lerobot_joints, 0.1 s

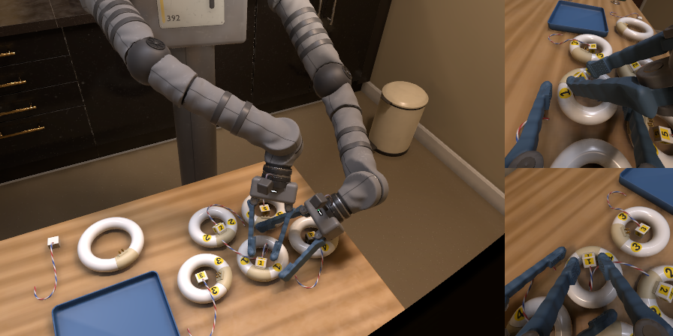R joints 82 -14 -113 46 -147 85 74, 710 65 55, 57 -27 -77, -42 -91 1, 33. L joints 56 18 -45 38 -101 85 -111, 698 92 34, 11 -83 -54, -99 -13 1, 124. Camera 1220 -113 835, -69 19 -70, 23 97 4
{"right_j1.pos": 82.4, "right_j2.pos": -14.0, "right_j3.pos": -112.6, "right_j4.pos": 46.4, "right_j5.pos": -147.3, "right_j6.pos": 85.2, "right_j7.pos": 74.3, "right_grip.pos": 26, "left_j1.pos": 55.7, "left_j2.pos": 18.2, "left_j3.pos": -44.8, "left_j4.pos": 38.5, "left_j5.pos": -101.2, "left_j6.pos": 84.9, "left_j7.pos": -111.2, "left_grip.pos": 100}

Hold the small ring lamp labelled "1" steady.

{"right_j1.pos": 88.1, "right_j2.pos": -11.6, "right_j3.pos": -112.5, "right_j4.pos": 57.1, "right_j5.pos": -146.9, "right_j6.pos": 91.4, "right_j7.pos": 76.5, "right_grip.pos": 26, "left_j1.pos": 55.3, "left_j2.pos": 23.9, "left_j3.pos": -44.6, "left_j4.pos": 46.8, "left_j5.pos": -100.9, "left_j6.pos": 87.1, "left_j7.pos": -107.3, "left_grip.pos": 100}
